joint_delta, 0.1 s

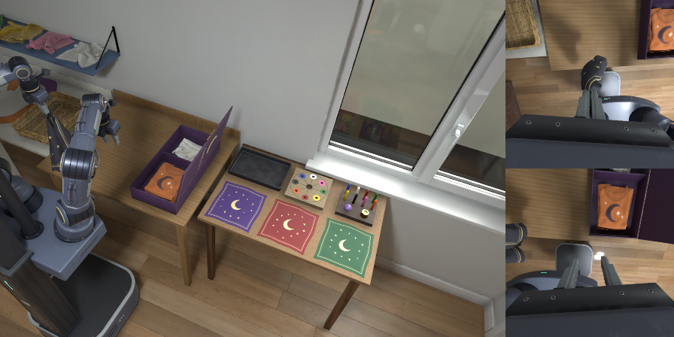R joints -65 -1 -36 101 -22 82 21, 358 -165 452, 14 0 -99, 17 -99 2, 39. L joints -34 0 -2 93 -20 93 24, 346 152 502, 11 0 -99, -14 -99 -1, 2. Torso joints 570. Base. Camera -478 -1080 1564, 64 21 -74, 39 -92 7

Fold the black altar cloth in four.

R500501500499501500499500 L500501500499500500499498 B543533500
